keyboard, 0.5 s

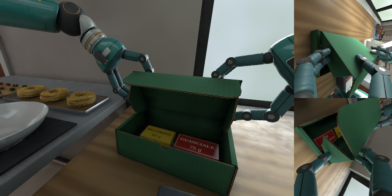R 166 99 257, -53 67 51, -43 -74 53, 59, tips 0 -38 146, 12 39 147, -12 38 146. L -12 100 344, 73 68 -12, 63 -72 -27, 61, tips 0 40 145, 12 -38 147, -12 -39 147. Base. Head 21 21. Camera 260, 0 36 93, 100 0 0

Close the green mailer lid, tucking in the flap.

R> a11 f25 s19 i11 q4 l7 x1 index 0 -1 -1 L> a8 f26 s19 i12 e3 l4 x2
